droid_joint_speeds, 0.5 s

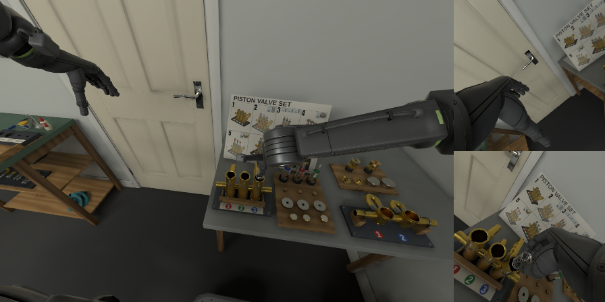R joints 119 26 -118 122 66 -68 102, 473 -43 178, 0 0 -100, 100 1 0, 17, tips 12 25 104, 20 55 105, 5 53 105, -9 36 47, -18 35 43. L joints 168 75 -136 110 97 -81 30, 446 369 386, 0 0 -100, -100 0 0, 81, tips 13 10 103, 18 -89 104, 3 -90 105, -11 -90 102, -24 -88 86. Torso joints 696. Base. Camera 135 14 559, 72 11 -68, 15 -99 0

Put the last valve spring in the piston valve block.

[-0.02, -0.02, -0.02, -0.01, -0.03, 0.01, 0.03, 0.98, 0.000, 0.000, 0.000, 0.000, 0.000, 0.000, 0.000, 0.000, 0.000, 0.000, 0.000, 0.000, 0.000, 0.000, 0.000, 0.00, 0.00, 0.00, 0.00, 0.00, 0.00, 0.00, 0.00, 0.000, 0.000, 0.000, 0.000, 0.000, 0.000, 0.000, 0.000, 0.000, 0.000, 0.000, 0.000, 0.000, 0.000, 0.000, 0.000, 0.000, 0.000, 0.000]
